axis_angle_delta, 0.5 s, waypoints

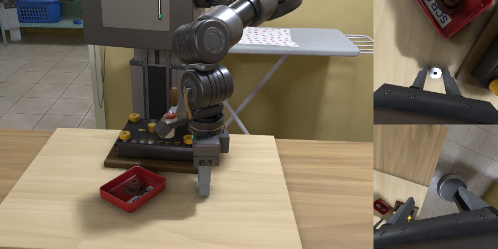R 457 -192 1138, 1 1 -100, -73 -68 -1, 110. L 630 321 904, 0 0 -100, -96 -27 0, 38. Base. Camera 1326 458 1390, -87 -22 -45, -25 97 1

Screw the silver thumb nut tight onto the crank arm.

right position: 0.0 0.0 0.0; rotation: -0.47 0.39 0.79 0.4
left position: 0.0 0.0 0.0; gripper: 0.0
base: 0.0 0.0 0.0
